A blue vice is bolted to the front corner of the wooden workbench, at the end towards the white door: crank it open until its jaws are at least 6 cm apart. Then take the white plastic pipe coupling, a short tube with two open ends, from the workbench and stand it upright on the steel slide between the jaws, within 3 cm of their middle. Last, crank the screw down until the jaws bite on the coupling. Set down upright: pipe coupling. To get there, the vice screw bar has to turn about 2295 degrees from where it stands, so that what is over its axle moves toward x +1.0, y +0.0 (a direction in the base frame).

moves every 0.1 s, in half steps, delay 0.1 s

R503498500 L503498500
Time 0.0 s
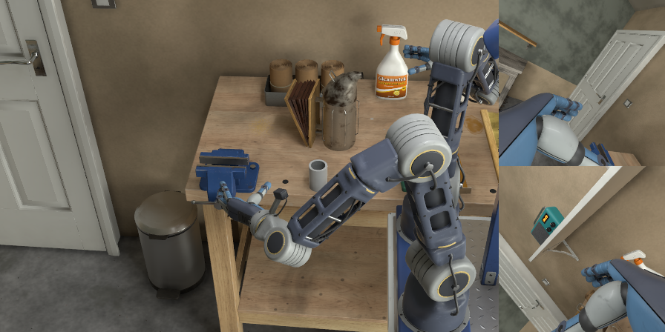C540 R596768667400499506506492599080t513490603i518589604m503590605r489590602e606715596 L486769549510509599599495490081t513510603i518411604m503411605r489410602e570716511

Lt506497501i500497499m500499500
Lt531478501i501492497m500492499r500497499
Lt549452489i503479488m500481496r499489496
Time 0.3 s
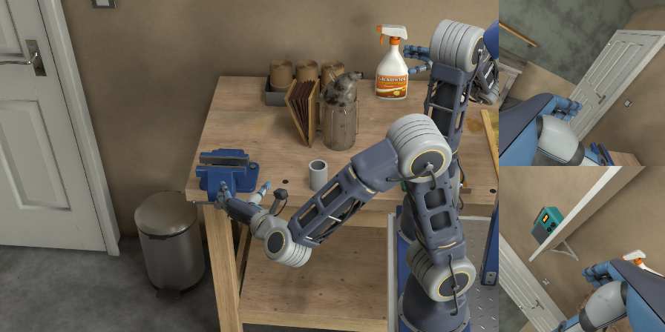C540 R596768667400500506506492600080t513490603i518589604m503590605r489590602e606715596 L486769549510509599599495490081t514510604i518410604m503410605r489410602e570716511

Lt543430472i504474481m500470487r497477487
Lt510425460i504477481m500471483r496474483
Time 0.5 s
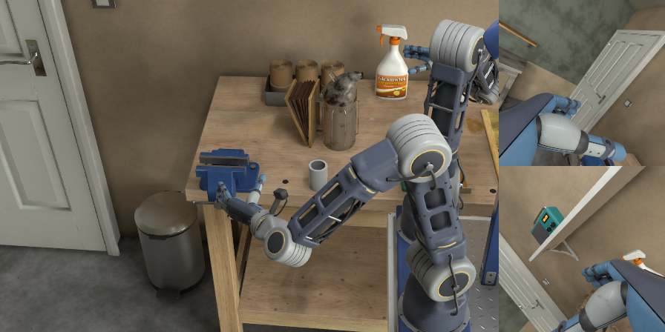C540 R596768667400500506506492600080t513490603i518589604m503590605r489590602e606715596 L486769549510509599599495490077t543492604i519403601m503402604r489406601e570716511

Lt488446469m500484489
Li501496496m500492493r499492493
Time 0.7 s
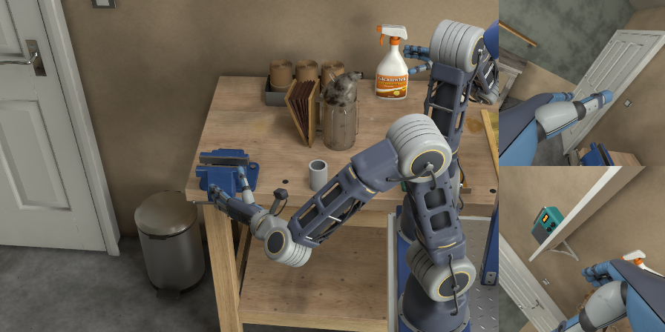C540 R596768667400500506506492600080t513490603i518589604m503590605r489590602e606715596 L486769549510509599599495490047t567443580i521386589m503381594r487388591e570716511

Lt489491495i501498498m500498498r500497497
Lt496502505i501505505m500523514r500509508
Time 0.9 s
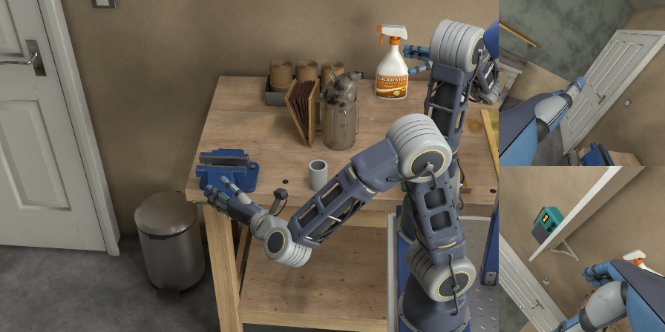C540 R596768667400500506506492600080t513490603i518589604m503590605r489590602e606715596 L486769549510509599599495490026t554418565i522383585m503375589r486381585e570716511

Lt492509511i502515512m501571512r503550518
Lt486514513i501522515m501589478r505583495
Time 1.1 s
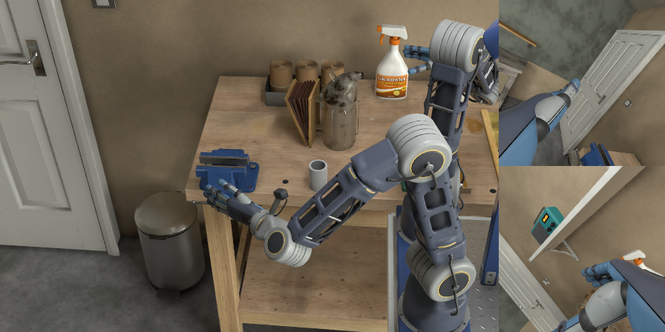C540 R596768667400500506506492600080t513490603i518589604m503590605r489590602e606715596 L486769549510509599599495490023t550416565i523383586m503378592r486382586e570716511

Lt481514510i501518511m501565453r505574459
Lt485509505i500511505r503539449
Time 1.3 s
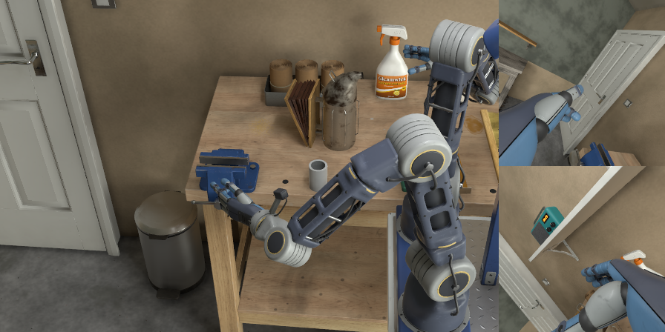C540 R596768667400500506506492600080t513490603i518589604m503590605r489590602e606715596 L486769549510509599599495490000t543423575i524396596m504442600r489430601e570716511

Lt491505502i500505502
Lt497503501m500500494
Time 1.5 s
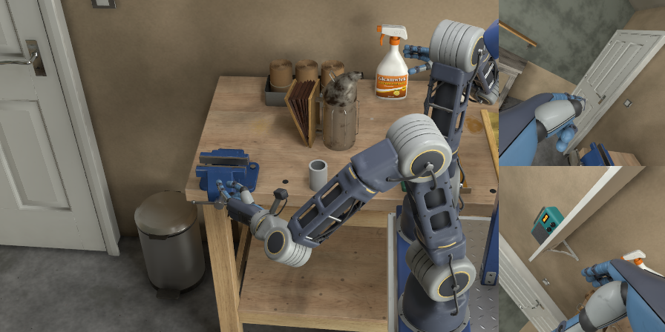C540 R596768667400500506506492600080t513490603i518589604m503590605r489590602e606715596 L486769549510509599599495490000t531431579i524405601m504467562r491469561e570716511

Lm500499495r500499496
L499512509500502500500t500502500
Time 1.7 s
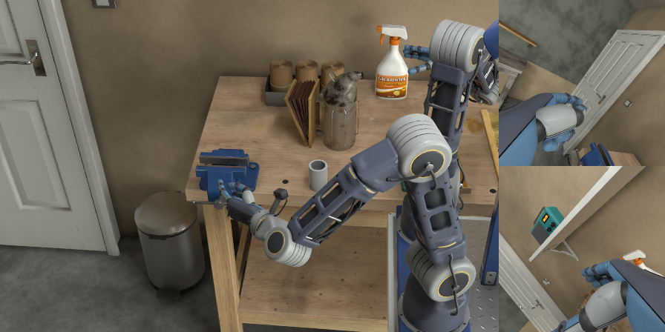C540 R596768667400500506506492600080t513490603i518589604m503590605r489590602e606715596 L486769549510509599599495490000t528432580i524407602m504467557r492469551e570716511

L492530524500504500500
L487552542500508500500
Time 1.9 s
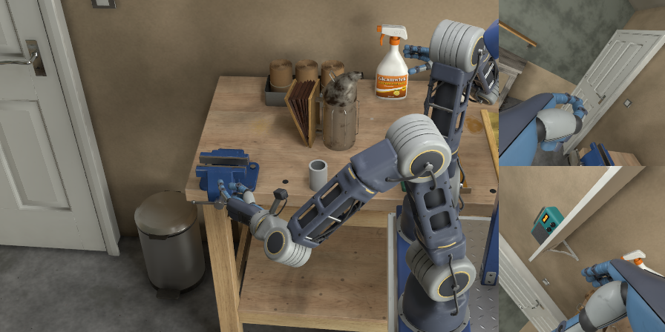C540 R596768667400500506506492600080t513490603i518589604m503590605r489590602e606715596 L486770550510509599599495490000t528433580i524407602m504466554r492468549e569717511

L483566554499512502500
L479576559499512502500
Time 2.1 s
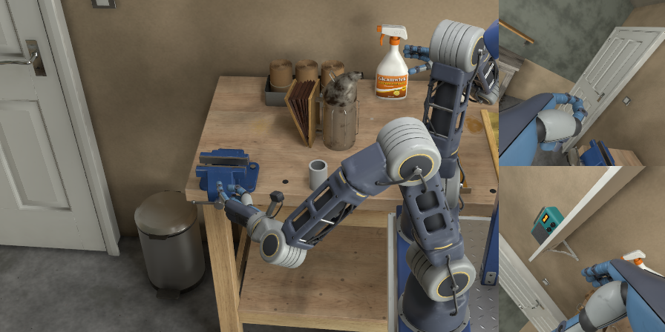C540 R596768667400500506506492600080t513490603i518589604m503590605r489590602e606715596 L484775555513509599599495487000t528434580i524407602m504466554r492468549e563718510

L478580564499512502500
L480582565497512500500
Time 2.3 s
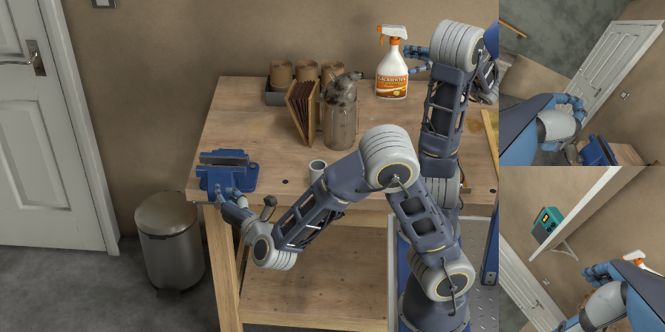C540 R596768667400500506506492600080t513490603i518589604m503590605r489590602e606715596 L482784561518510598598495482000t528434580i524407602m504466554r492468549e554722510

L480582565497512500500
L479582566499512502500
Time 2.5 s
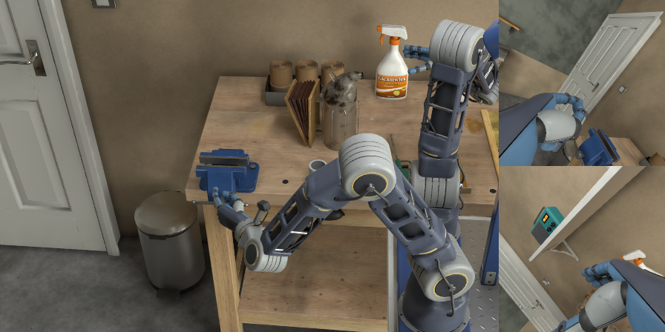C540 R596768667400500506506492600080t513490603i518589604m503590605r489590602e606715596 L480793568523510597597495478000t528434580i524407602m504466554r492468549e544727510

L477582565500512500500
L479582566498514499500
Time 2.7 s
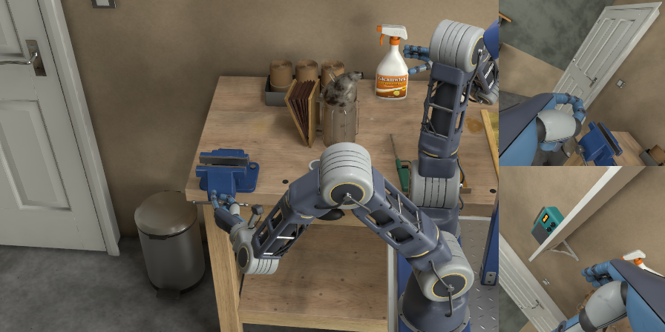C540 R596768667400500506506492600080t513490603i518589604m503590605r489590602e606715596 L477802575527511596596496473000t528434580i524407602m504466554r492468549e535733512

L480582565497512500500
L480582565499512502500
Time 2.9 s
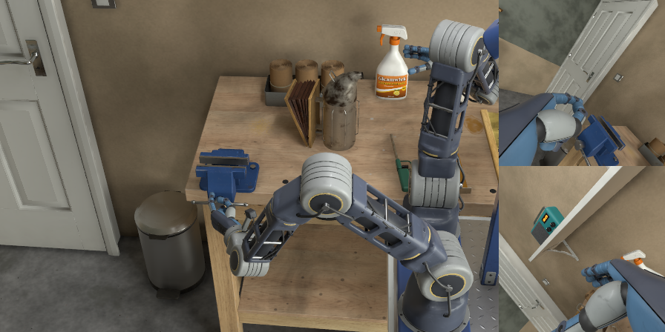C540 R596768667400500506506492600080t513490603i518589604m503590605r489590602e606715596 L475809581531511594595495469000t528434580i524407602m504466554r492468549e526741514

L477580565499512502500
L480576562499512502500
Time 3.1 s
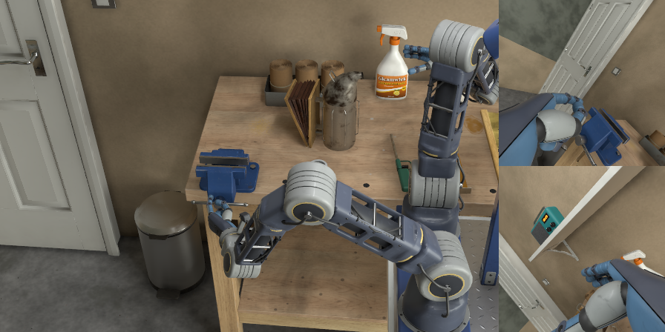C540 R596768667400500506506492600080t513490603i518589604m503590605r489590602e606715596 L472821590537512592593496464000t528434580i524407602m504466554r492468549e519749517

L482570556499510502500
L486560547497508500500
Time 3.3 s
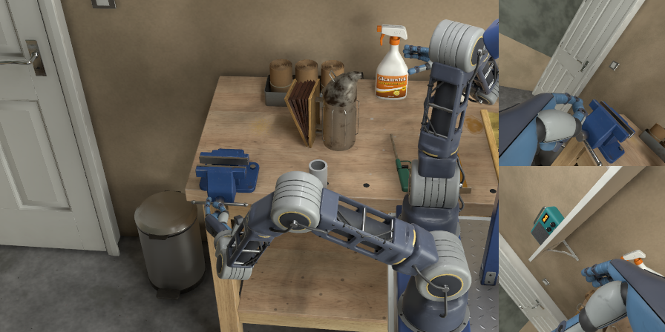C540 R596768667400500506506492600080t513490603i518589604m503590605r489590602e606715596 L470829597541512590591496459000t528434580i524407602m504466554r492468549e513758521

L489546539497506500500
L494528522500504500500
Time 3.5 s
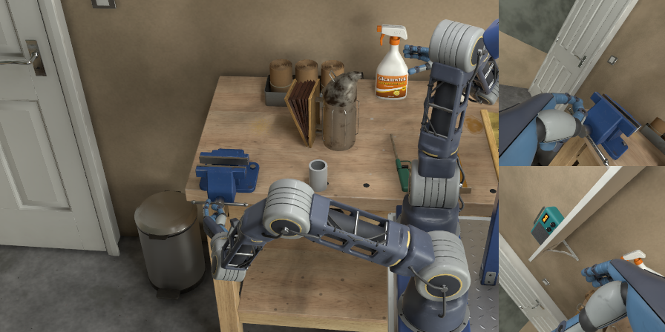C540 R596768667400500506506492600080t513490603i518589604m503590605r489590602e606715596 L468836602544513589590496456000t528434580i524407602m504466554r492468549e509765525

L497510508
R501500498 L500500500
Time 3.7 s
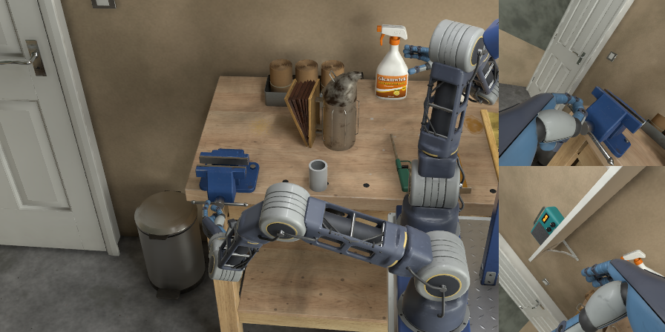C540 R596768667400500506506492600080t513490603i518589604m503590605r489590602e606715596 L467840605546513588589495454000t528434580i524407602m504466554r492468549e507769527

hold
hold
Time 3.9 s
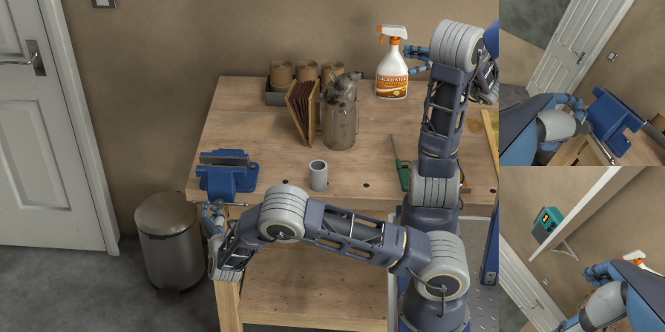C540 R596768667400500506506492600080t513490603i518589604m503590605r489590602e606715596 L467840605546513588589496454000t528434580i524407602m504466554r492468549e507769527

hold
R503498500 L503496500
L504494498
hold
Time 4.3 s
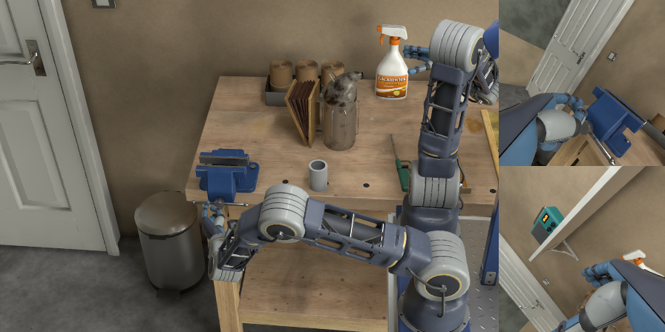C540 R596768667400500506506492600080t513490603i518589604m503590605r489590602e606715596 L467840605546513588589495454000t528434580i524407602m504466554r492468549e507769527

hold
L500500503
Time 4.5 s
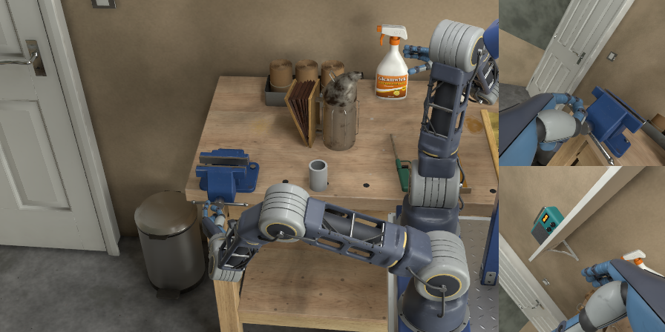C540 R596768667400500506506492600080t513490603i518589604m503590605r489590602e606715596 L468840605546513588589495454000t528434580i524407602m504466554r492468549e508769527

L500502524
L501508550
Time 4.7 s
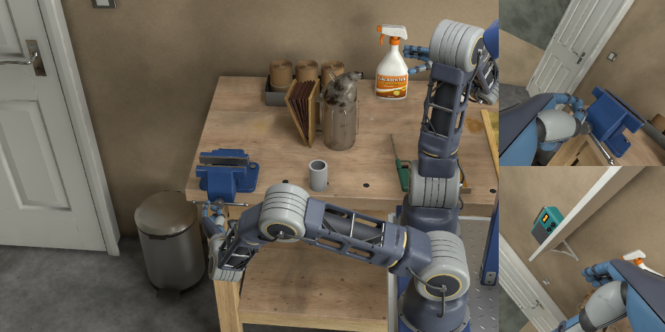C540 R596768667400500506506492600080t513490603i518589604m503590605r489590602e606715596 L467840605546513588589496454000t528434580i524407602m504466554r492468549e507769527

L495514568
L485520571
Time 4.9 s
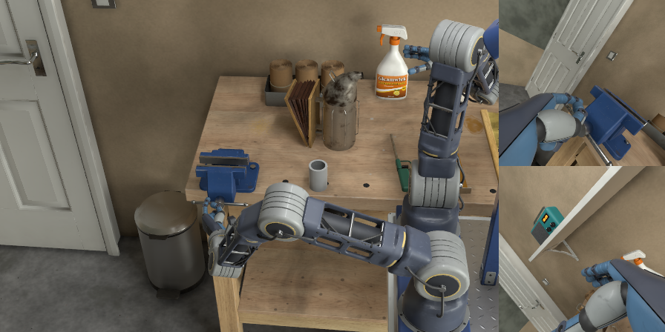C540 R596768667400500506506492600080t513490603i518589604m503590605r489590602e606715596 L467841611546513588589496454000t528434580i524407602m504466554r492468549e507771530

L476530560499500502500
L472544542
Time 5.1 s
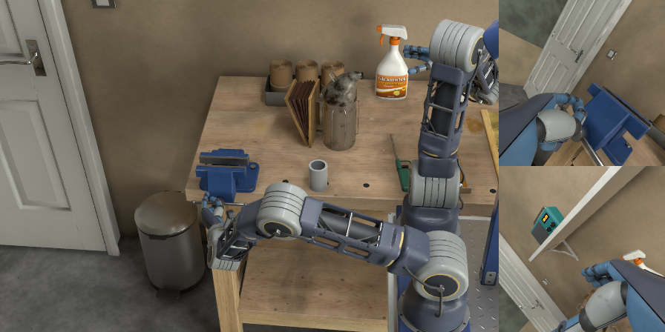C540 R596768668400500506506492600080t513490603i518589604m503590605r489590602e606715596 L466843618546513588589496454000t528434580i524407602m504466554r492468549e506775534

L477572521
L491596506
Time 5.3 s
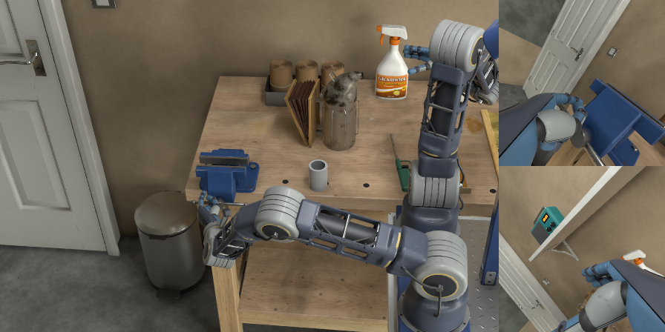C540 R596768667400500506506492600080t513490603i518589604m503590605r489590602e606715596 L462848623546514588589496454000t528434580i524407602m504466554r492468549e505782538

L529596494
L569588486
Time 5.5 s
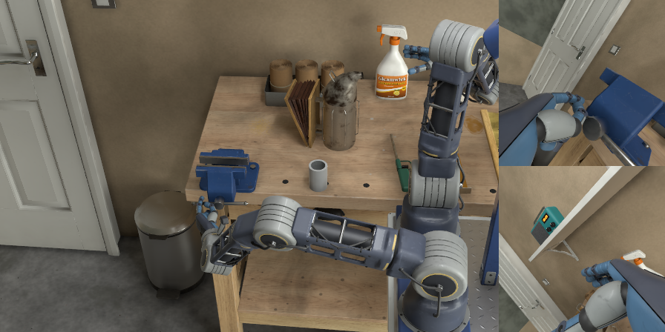C540 R596768667400500506506492600080t513490603i518589604m503590605r489590602e606715596 L461857624546513588589497454000t528434580i530409602m504466554r492468549e504791539

L597546482i493502501e499494494
L610502481i493503502
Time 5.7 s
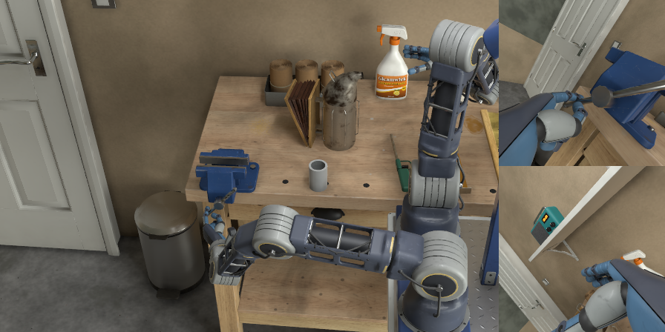C540 R596768668400500506506492600080t513490603i518589604m503590605r489590602e606715596 L467867623546514588589497454000t528434580i530404600m504466554r492468549e503796539

L598454485i494508504
L573416489i497511505
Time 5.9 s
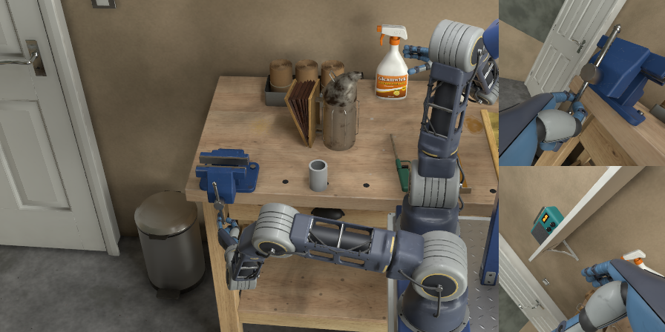C540 R596768668400500506506492600080t513490603i518589604m503590605r489590602e606715596 L478868621545514588589496455000t528434580i524399598m504466554r492468549e503792538

L528392496i499511505
L483386503
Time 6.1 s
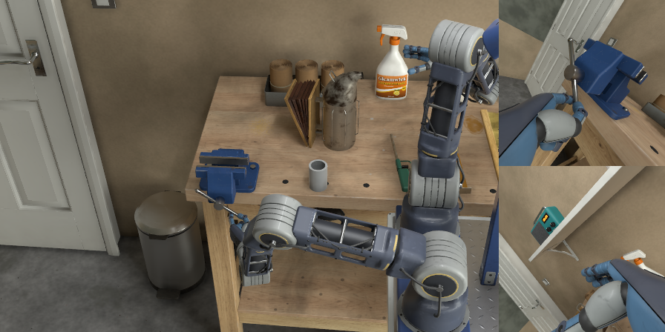C540 R596768668400500506506492600080t513490603i518589604m503590605r489590602e606715596 L485861620545514588589495455000t528434580i517402599m504466554r492468549e505782536

L437410508i506507503
L406442513i508502501
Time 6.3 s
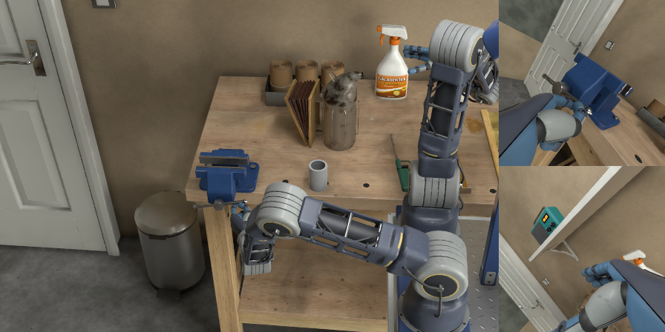C540 R596768667400500506506492600080t513490603i518589604m503590605r489590602e606715596 L484850620546514588589494455000t528434580i514412603m504466554r492468549e507773535

L396492513i508496499
L403536514i507491498
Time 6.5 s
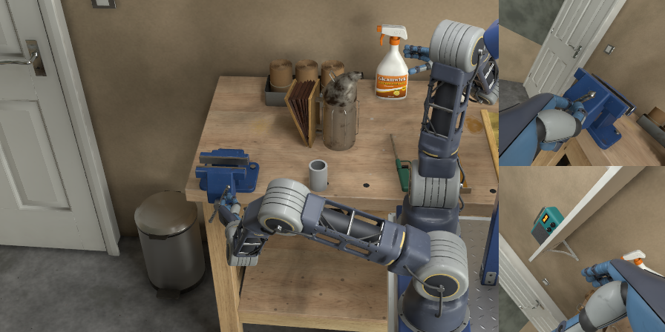C540 R596768667400500506506492599080t513490603i518589604m503590605r489590602e606715596 L475844621546514588589494454000t528434580i517425606m504466554r492468549e507772534

L434578509i506485497
L473604503i505481496
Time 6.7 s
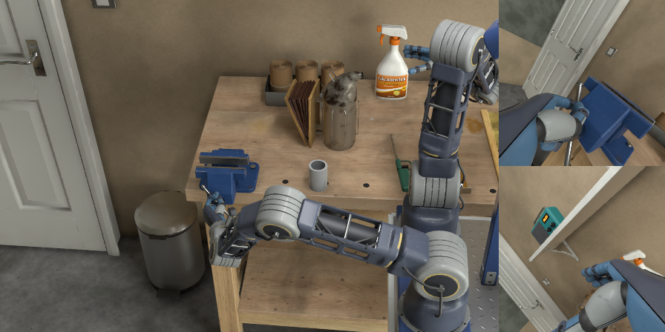C540 R596768667400500506506492599080t513490603i518589604m503590605r489590602e606715596 L465847622546513588589496454000t529435580i522431607m504466554r492468549e505780536

L524608495i504483496
L567590487i500488496
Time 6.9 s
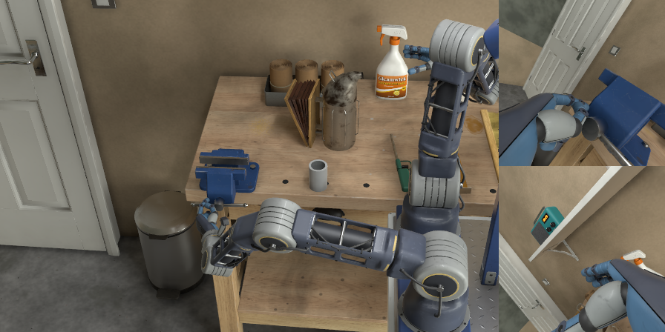C540 R596768667400500506506492600080t513490603i518589604m503590605r489590602e606715596 L461857623546513588589497454000t528435580i528419605m504466554r492468549e503791537

L597546482i497491497
L611504480i495494498e503458490
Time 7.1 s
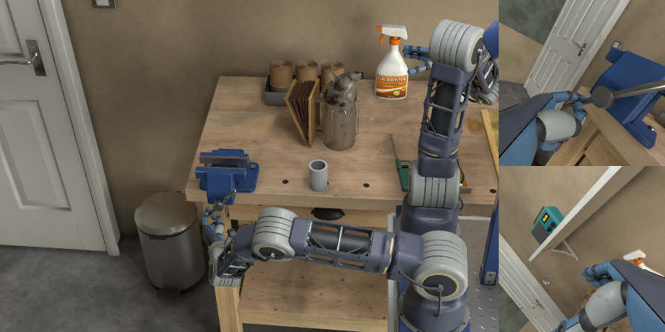C540 R596768668400500506506492600080t513490603i518589604m503590605r489590602e606715596 L467866622546513588589497454000t528435580i533406600m504466554r492468549e502796537

L599454483i495498500
L573416489i497504503
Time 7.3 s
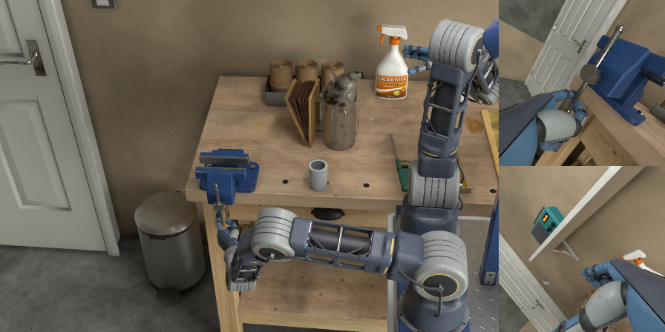C540 R596768668400500506506492600080t513490603i518589604m503590605r489590602e606715596 L477868620545514588589496455000t528435580i528395595m504466554r492468549e502792536

L526392494i500507504
L480386503i504508505
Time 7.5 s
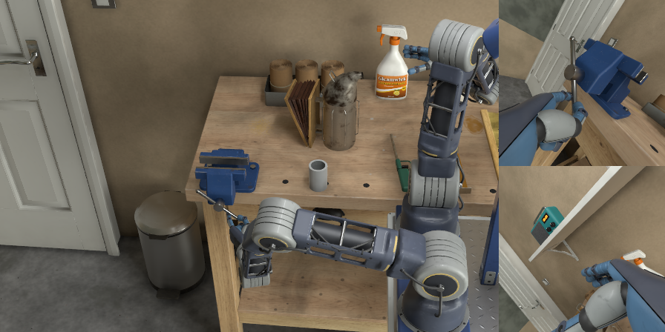C540 R596768668400500506506492600080t513490603i518589604m503590605r489590602e606715596 L485861618545514588589494455000t528435580i519393594m504466554r492468549e504783534

L436406510i508508504
L404438517i510503502
